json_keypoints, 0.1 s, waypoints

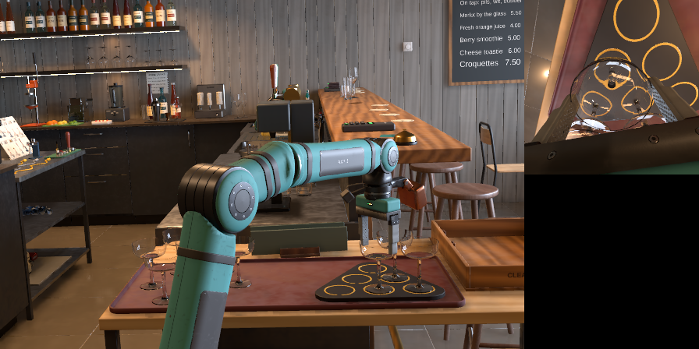R 570 -539 132, 0 0 -100, 89 46 0, 91. Camera -1024 -101 599, 98 -10 -17, -11 -99 -4
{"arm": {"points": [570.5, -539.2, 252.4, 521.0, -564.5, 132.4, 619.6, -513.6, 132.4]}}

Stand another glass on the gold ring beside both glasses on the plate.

{"arm": {"points": [571.0, -539.4, 252.6, 514.7, -568.4, 132.8, 626.5, -510.4, 132.4]}}
